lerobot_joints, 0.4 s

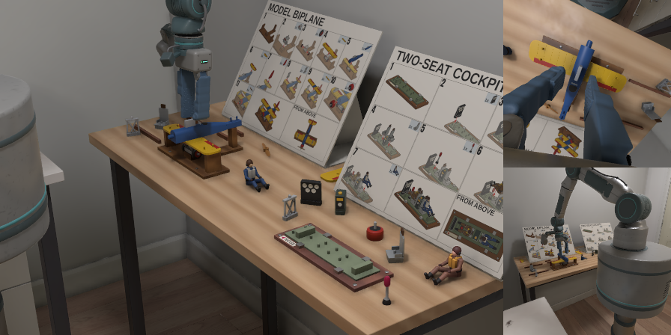R joints 3 55 96 -2 35 9, 577 -38 108, -10 -1 -99, 19 98 -3, 37. Torso joints 337. Base. Camera -646 -1339 726, 68 62 -39, 66 -75 -4
{"j1.pos": 3.5, "j2.pos": 54.7, "j3.pos": 96.4, "j4.pos": -2.0, "j5.pos": 34.7, "j6.pos": 9.4, "grip.pos": 41, "t1.pos": 337.5, "forward.pos": 0.0, "left.pos": 0.0, "turn_left.pos": 0.0}

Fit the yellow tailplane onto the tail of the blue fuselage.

{"j1.pos": -0.9, "j2.pos": 55.7, "j3.pos": 90.1, "j4.pos": -16.2, "j5.pos": 39.8, "j6.pos": 1.5, "grip.pos": 22, "t1.pos": 337.4, "forward.pos": 0.0, "left.pos": 0.0, "turn_left.pos": 0.0}
